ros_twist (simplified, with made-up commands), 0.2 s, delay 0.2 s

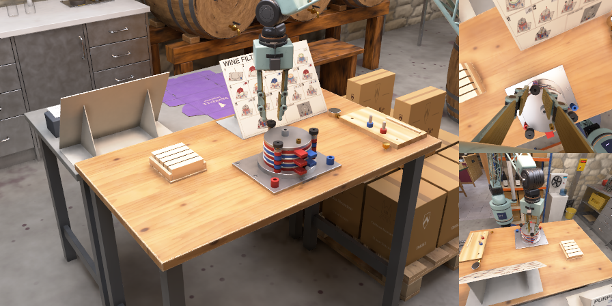R 828 319 151, 0 0 -100, -53 -85 0, 40. Camera -432 1356 899, 72 -49 -48, -57 -82 -2

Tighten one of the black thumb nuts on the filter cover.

twist: {linear: {x: 0.000, y: 0.000, z: -0.053}, angular: {x: 0.00, y: 0.00, z: 0.00}}
gripper: {position: 0.040}
